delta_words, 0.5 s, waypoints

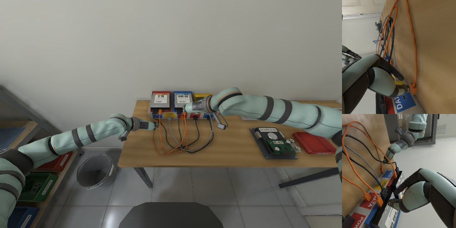R 85 381 362, 0 80 60, -100 -4 6, 6, tips 13 26 105, 13 52 105, 6 37 62. L -92 495 373, 19 67 72, -97 3 23, 6, tips 12 -26 105, 13 -52 105, 5 -37 63. Base. Head 0 40. Camera 1349, 0 74 67, 100 0 0

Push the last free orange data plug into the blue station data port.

R right 0 close 1t500500500i500500500m500500500 L right 3 down 17 away 11 tipaway 0 open 1t500500500i500500500m500500500 B500500500
